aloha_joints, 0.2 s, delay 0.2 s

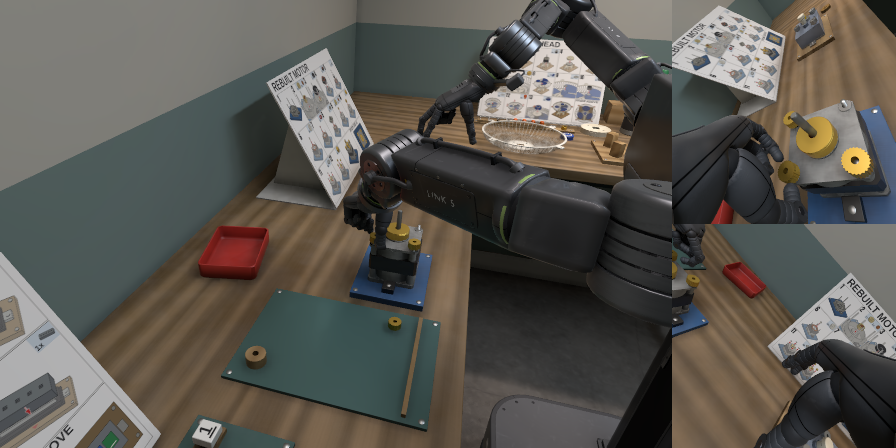R joints 132 47 -115 129 80 -65 75, 452 -118 173, 0 0 -100, 98 18 0, 81, tips 13 -11 103, 20 88 105, 6 90 105, -8 34 56, -18 33 50. L joints 107 53 -110 99 113 -47 -23, 539 172 91, 0 0 -100, -49 87 -1, 15, tips 14 -20 90, 14 -59 92, 5 -36 62, -8 -34 55, -18 -32 50. Torso joints 640. Base. Camera 438 774 482, 23 -83 -51, -96 -27 2
[1.876, 0.930, -1.927, 1.729, 1.977, -0.821, -0.410, 0.19, 0.014, -0.020, 0.090, 0.014, -0.059, 0.092, 0.005, -0.036, 0.062, -0.008, -0.034, 0.055, -0.018, -0.032, 0.050, 2.300, 0.820, -2.010, 2.254, 1.393, -1.137, 1.303, 1.00, 0.013, -0.011, 0.103, 0.020, 0.088, 0.105, 0.006, 0.090, 0.105, -0.008, 0.034, 0.056, -0.018, 0.033, 0.050, 0.640, 0.000, 0.000, 0.000]

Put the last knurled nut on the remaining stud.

[1.908, 0.973, -1.899, 1.744, 2.009, -0.886, -0.441, 0.19, 0.014, -0.020, 0.090, 0.013, -0.060, 0.092, 0.005, -0.037, 0.062, -0.008, -0.034, 0.055, -0.018, -0.032, 0.050, 2.301, 0.820, -2.010, 2.254, 1.393, -1.137, 1.303, 1.00, 0.013, -0.011, 0.103, 0.020, 0.089, 0.104, 0.006, 0.090, 0.105, -0.008, 0.034, 0.056, -0.018, 0.033, 0.049, 0.640, 0.000, 0.000, 0.000]
